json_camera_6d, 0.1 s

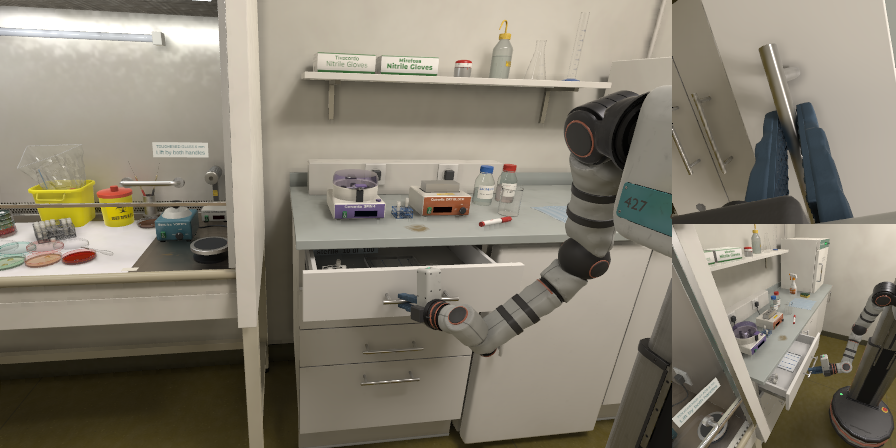R 174 202 987, -46 -3 89, -1 -100 -4, 12. Camera 1303, 3 -94 -33
{"arm": {"position": [0.174, 0.202, 0.987], "rotation": [-0.888, 0.031, -0.459, -0.014, -0.999, -0.040], "gripper": 0.012}}

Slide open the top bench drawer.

{"arm": {"position": [0.180, 0.220, 0.940], "rotation": [-0.884, 0.030, -0.467, -0.016, -0.999, -0.034], "gripper": 0.000}}
